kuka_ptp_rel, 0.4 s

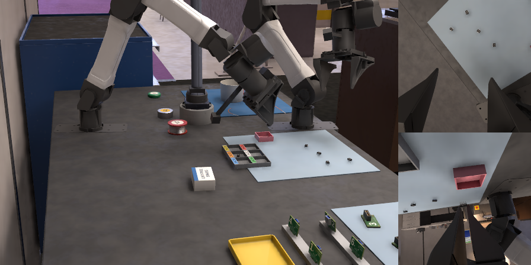R joints 69 24 99 17 65 -27, 185 175 55, -19 70 -69, -96 -27 0, 9. L joints -46 -44 128 81 75 93, 216 338 159, 35 0 -93, -63 -74 -24, 75. Camera 1500 -99 502, -94 7 -34, 7 100 1

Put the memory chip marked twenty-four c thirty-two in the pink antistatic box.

R: PTP_REL {A1 2.83, A2 -3.21, A3 7.00, A4 -6.91, A5 7.97, A6 9.57}
R: GRIP(8.2)
